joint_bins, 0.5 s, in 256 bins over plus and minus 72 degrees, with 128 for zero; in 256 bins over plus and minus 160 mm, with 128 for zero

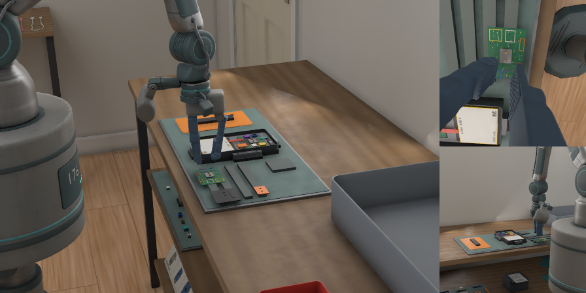R joints -20 40 129 -21 12 -54, 421 124 58, 4 -7 -100, -100 -9 -3, 21. Torso joints 232. Base. Camera 574 -1356 706, -7 92 -39, 100 6 -4

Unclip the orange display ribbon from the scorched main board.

110 138 101 125 162 205 59 128 128 128 128
